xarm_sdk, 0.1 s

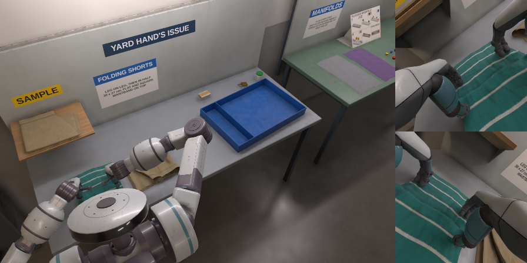R 668 -110 847, 0 1 -100, 100 6 0, 62, tips 21 17 153, 30 100 155, 6 100 154. L 679 83 849, 0 -1 -100, -99 12 0, 64, tips 21 -16 153, 30 -100 155, 6 -100 155. Base. Camera -400 28 2328, 57 -38 -73, -53 -85 2
right.set_servo_cartesian([668.3, -110.4, 847.3, 179.8, -0.7, 93.3])
right.set_gripper_position(444)
right.move_thumb(20.9, 17.1, 153.2)
right.move_index(29.9, 99.6, 154.7)
right.move_middle(5.6, 99.7, 154.5)
left.set_servo_cartesian([678.8, 82.9, 848.7, -179.9, -0.8, -97.2])
left.set_gripper_position(457)
left.move_thumb(21.0, -15.9, 153.0)
left.move_index(29.9, -100.2, 154.7)
left.move_middle(5.6, -100.4, 154.6)
base.move(0.0, 0.0, 0.0)

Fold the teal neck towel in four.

right.set_servo_cartesian([668.4, -110.4, 847.9, 179.7, -0.7, 93.3])
right.set_gripper_position(584)
right.move_thumb(20.9, 5.1, 153.2)
right.move_index(29.9, 110.6, 154.7)
right.move_middle(5.6, 110.7, 154.5)
left.set_servo_cartesian([678.8, 82.9, 848.7, -179.9, -0.9, -97.2])
left.set_gripper_position(585)
left.move_thumb(21.0, -5.9, 153.0)
left.move_index(29.9, -110.2, 154.7)
left.move_middle(5.6, -110.4, 154.6)
base.move(0.0, -0.2, 0.0)
